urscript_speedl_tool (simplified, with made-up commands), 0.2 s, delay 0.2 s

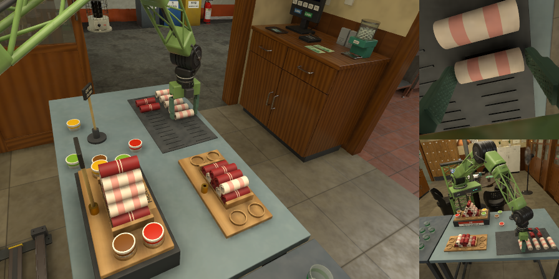R -53 572 927, 0 100 0, 86 0 51, 93. Base. Camera 595, 6 60 80, 100 -9 0

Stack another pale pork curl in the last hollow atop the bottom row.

speedl(in_tool([0.000, 0.001, 0.002, 0.00, 0.00, 0.00]), a=5)
rq_move(70)
set_base([0.000, 0.000, 0.00])
